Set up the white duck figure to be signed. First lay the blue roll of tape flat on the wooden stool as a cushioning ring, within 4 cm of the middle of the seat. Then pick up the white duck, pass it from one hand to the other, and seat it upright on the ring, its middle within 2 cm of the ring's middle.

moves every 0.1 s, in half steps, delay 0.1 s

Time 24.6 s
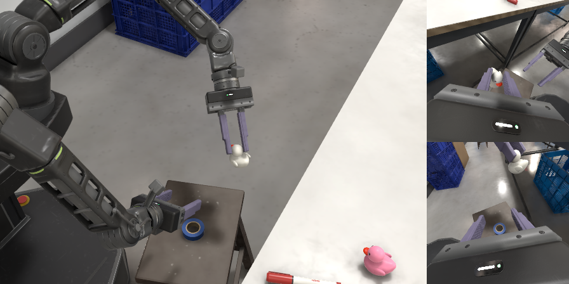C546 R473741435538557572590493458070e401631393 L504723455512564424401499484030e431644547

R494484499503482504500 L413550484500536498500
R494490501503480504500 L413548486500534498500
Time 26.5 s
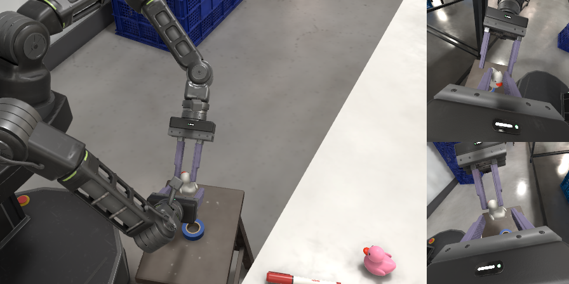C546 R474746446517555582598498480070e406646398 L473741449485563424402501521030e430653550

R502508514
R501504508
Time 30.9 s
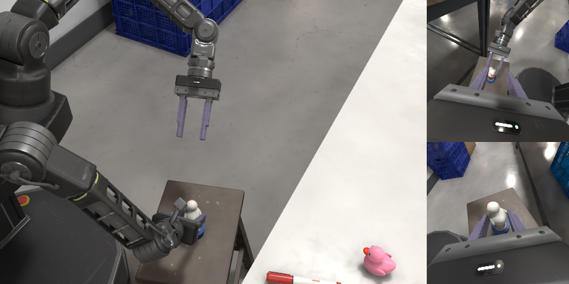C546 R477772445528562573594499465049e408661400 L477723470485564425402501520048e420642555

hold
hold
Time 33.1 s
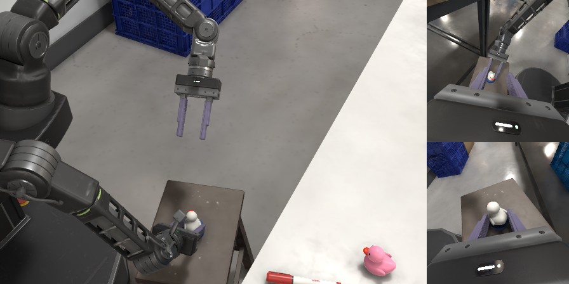C546 R476783445528562573594499465052e407672400 L477723470485564424402501520048e420642555

hold
hold
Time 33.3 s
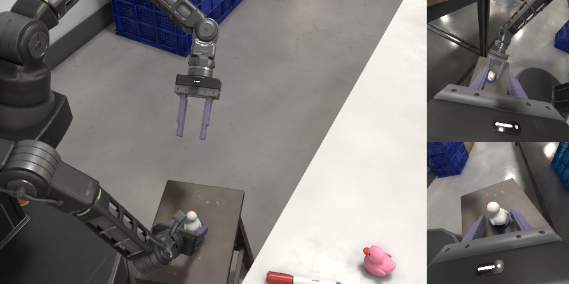C546 R476783445528562573594499465070e407672400 L477723470485564424402501520048e420642555

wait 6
R497494496
R494486487
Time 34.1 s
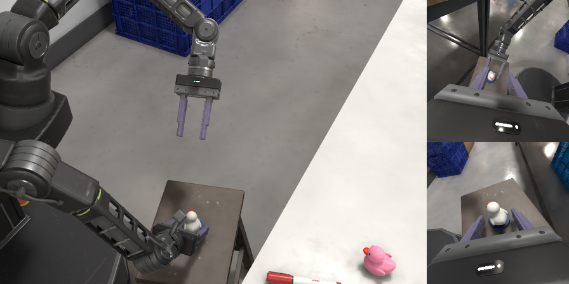C546 R476783445528562573594499465072e407672400 L477723470485564424402501520048e420642555

R488474475
R485460464
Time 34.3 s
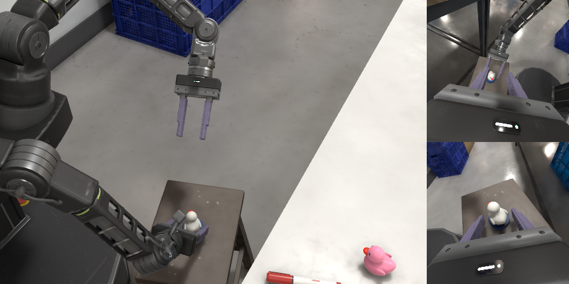C546 R476782444528562573594499465072e407671399 L477723470485564424402501520048e420642555

R481444454
R479430451
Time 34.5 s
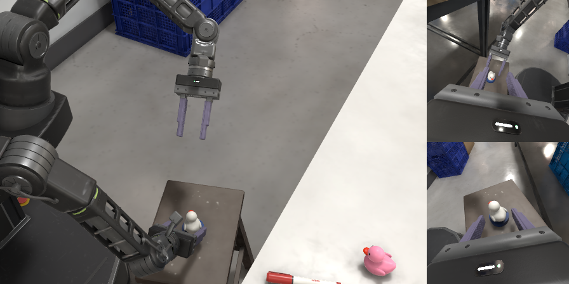C546 R474778440529562573593499464072e408665397 L477723470485564424402501520048e420642555

R479424453
R480426458
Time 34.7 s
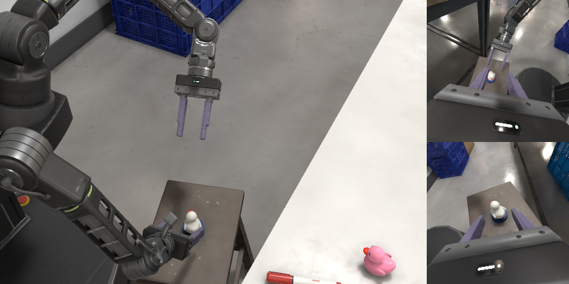C546 R472771434529562573593499464072e407657394 L477723470485564424402501520048e420642555

R483436466
R488454473
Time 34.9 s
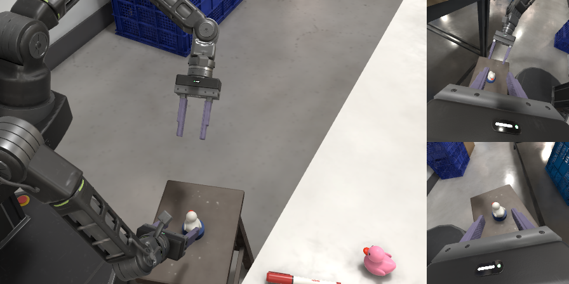C546 R470762429529562573593498464072e406649392 L477723470485564424402501520048e420642555

R491472483
R495484491
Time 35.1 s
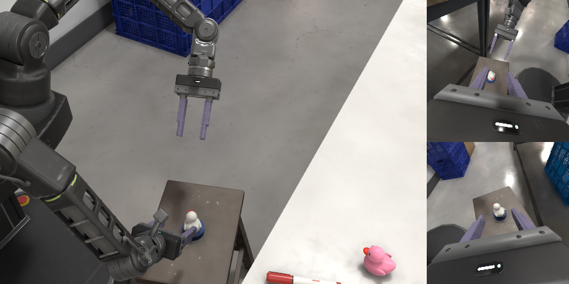C546 R469757426529562573593499464072e405644391 L477723470485564424402501520048e420642555

R497492494
R498496498
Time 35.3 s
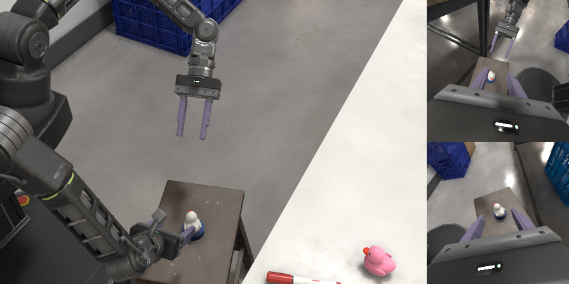C546 R468755425528562573593499464072e404642390 L477723470485564424402501520048e420642555

hold
hold
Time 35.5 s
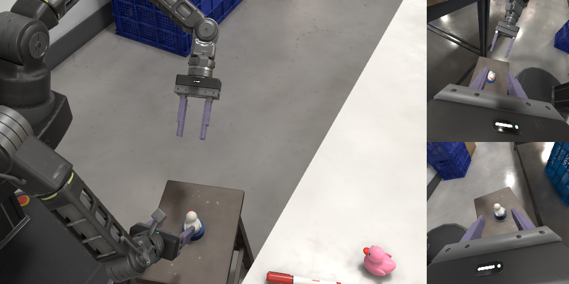C546 R468755425528562573594499465072e404642390 L477723470485564424402501520048e420642555

hold
hold
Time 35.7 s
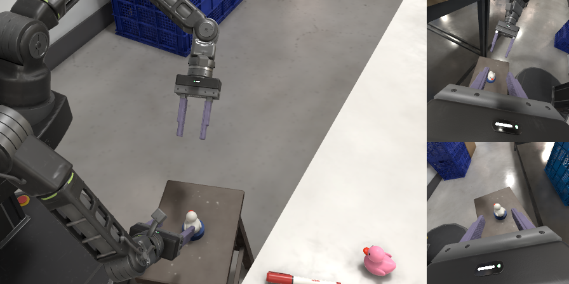C546 R468755425528562573594499465072e404642390 L477723470485564424402501520048e420642555

hold
hold
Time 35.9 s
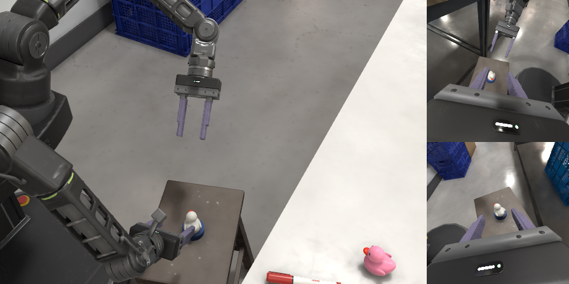C546 R468755425528562573594499465072e404642390 L477723470485564424402501520048e420642555

hold
hold
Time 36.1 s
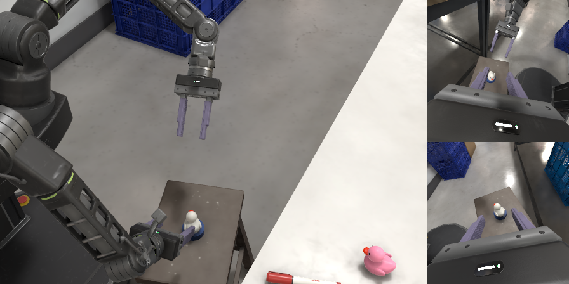C546 R468755425528562573594499465072e404642390 L477723470485564424402501520048e420642555

done
